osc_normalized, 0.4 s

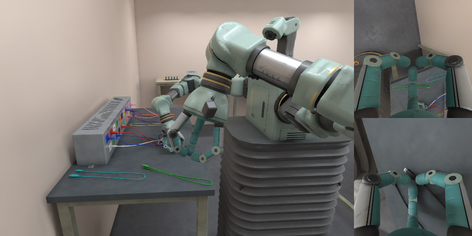R 414 -151 15, -35 34 -87, 62 -61 -49, 13, tips 0 -15 132, 13 7 133, -13 7 133. L 420 410 268, 35 13 -93, 87 32 38, 12, tips 0 14 132, 12 -7 132, -12 -7 133. Base. Camera 459 829 487, -4 -95 -30, -100 4 -2

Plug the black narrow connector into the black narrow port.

[0.003, -0.002, -0.060, 0.000, 0.000, 0.000, 0.99, 0.000, 0.037, 0.003, -0.040, -0.017, 0.000, 0.040, -0.020, 0.000, 0.000, 0.000, 0.000, 0.000, 0.000, 0.000, 0.82, 0.000, 0.000, 0.000, 0.000, 0.000, 0.000, 0.000, 0.000, 0.000, 0.000, 0.000, 0.000]
